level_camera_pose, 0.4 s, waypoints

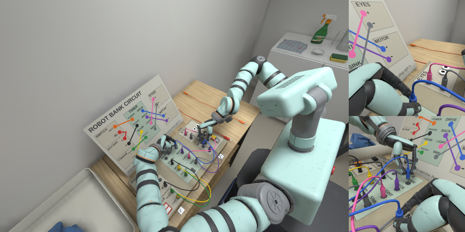R 80 653 378, -13 73 -67, -97 5 24, 2, tips 13 28 105, 14 49 105, 5 38 55. L -56 652 372, 64 74 19, 25 2 -97, 2, tips 13 -27 104, 13 -48 105, 6 -37 55. Base. Camera 1568, -7 77 64, 100 9 0
R520663344487573433403505524002t500500500i500500500m500500500 L486663343564574519525502403002t500500500i500500500m500500500 B500500500

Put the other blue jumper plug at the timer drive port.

R520665345488573433403505524000t500506499i501494498 L486665343564574518525502403000t500494499i500506498
